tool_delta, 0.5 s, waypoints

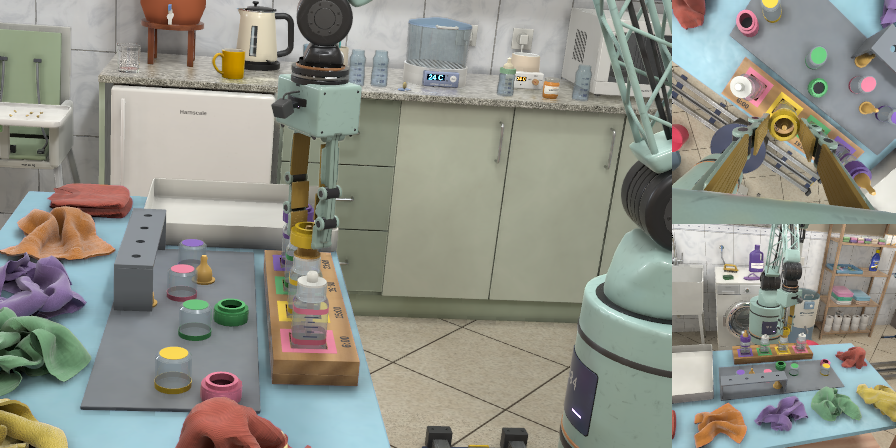R -4 490 1481, 0 100 0, -58 0 81, 57. Base. Camera 683, 2 31 95, 100 -8 0

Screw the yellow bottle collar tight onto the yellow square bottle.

R500500531500501500490 B500500500
